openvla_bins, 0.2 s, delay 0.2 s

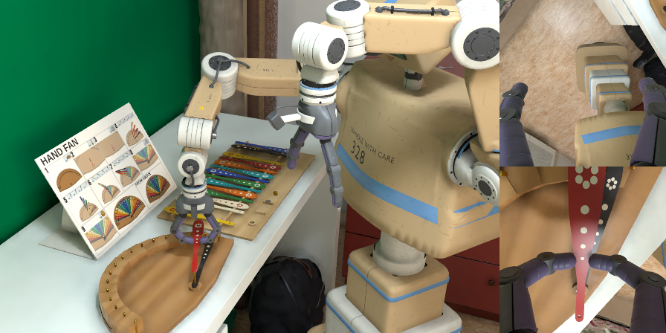R -133 195 1557, 0 89 46, 100 -1 2, 12, tips 0 -15 129, 0 14 130. L 109 23 1067, 0 89 46, -44 -41 80, 126, tips 0 75 146, 0 -74 147. Base. Camera 1678, 0 -89 -46

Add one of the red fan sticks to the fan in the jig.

128 131 130 128 128 128 0 128 128 128 128 128 128 128 128 128 128 128 128 255 128 128 128 128 128 128 128 128 128
